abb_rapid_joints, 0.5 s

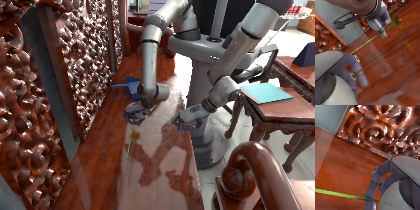R joints -8 97 53 107 -62 -38, 541 -131 61, 1 -2 -100, 20 -98 2, 0, tips 17 42 112, 24 57 114, 6 32 81, -11 28 72. L joints 6 69 111 -32 -24 -31, 497 136 138, 0 0 -100, -60 80 0, 9, tips 17 -29 113, 25 -73 114, 6 -36 99, -11 -31 88. Camera 1071 358 679, -69 -45 -57, -58 82 5
T_ROB_R: MoveAbsJ [-8.3,96.7,53.2,107.0,-62.4,-38.4], vmax, fine, tool0;
T_ROB_R: g_MoveTo 0.0;
T_ROB_R: Set_thumb [17.4,41.8,112.3];
T_ROB_R: Set_index [23.6,56.9,114.1];
T_ROB_R: Set_middle [5.5,31.7,81.1];
T_ROB_R: Set_ring [-11.0,28.3,71.7];
T_ROB_L: MoveAbsJ [5.8,68.9,111.5,-31.7,-23.8,-31.3], vmax, fine, tool0;
T_ROB_L: g_MoveTo 8.8;
T_ROB_L: Set_thumb [17.1,-29.2,113.1];
T_ROB_L: Set_index [25.1,-72.6,114.2];
T_ROB_L: Set_middle [5.5,-36.4,98.5];
T_ROB_L: Set_ring [-10.9,-30.6,88.2];

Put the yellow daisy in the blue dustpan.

T_ROB_R: MoveAbsJ [-9.3,93.6,79.3,84.9,-74.3,-4.8], vmax, fine, tool0;
T_ROB_R: g_MoveTo 0.1;
T_ROB_R: Set_thumb [17.5,42.8,111.1];
T_ROB_R: Set_index [23.6,53.7,111.8];
T_ROB_R: Set_middle [5.5,31.7,80.9];
T_ROB_R: Set_ring [-10.9,27.7,72.3];
T_ROB_L: g_MoveTo 9.0;
T_ROB_L: Set_thumb [17.0,-28.6,112.6];
T_ROB_L: Set_index [24.9,-72.4,114.1];
T_ROB_L: Set_middle [5.5,-36.8,98.3];
T_ROB_L: Set_ring [-10.9,-30.5,88.2];
